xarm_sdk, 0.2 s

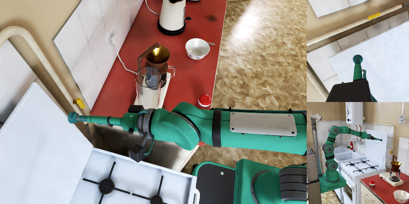R 781 42 396, 95 5 -31, -32 21 -92, 40. Camera 523 209 900, 11 -48 -87, -96 -26 3
arm.set_servo_cartesian([781.1, 41.9, 396.0, -108.7, 12.7, -91.1])
arm.set_gripper_position(850)

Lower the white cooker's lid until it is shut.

arm.set_servo_cartesian([811.4, 41.6, 392.1, -102.8, 6.4, -90.1])
